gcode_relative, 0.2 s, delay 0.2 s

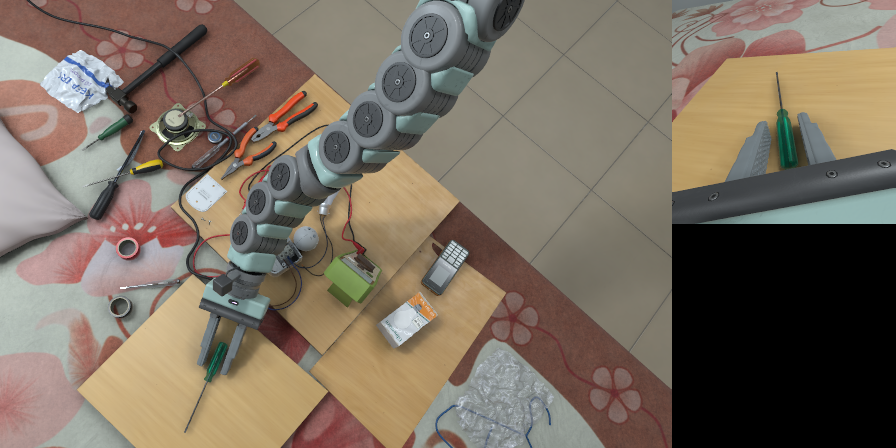R 647 171 36, 74 45 -50, 52 -85 0, 35. Base. Camera 601 297 1013, -29 -19 -94, -77 62 11

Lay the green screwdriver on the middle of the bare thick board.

G91 G1 X-0.4 Y-0.6 Z5.1 A0.0 B0.0 C0.0 S41.7
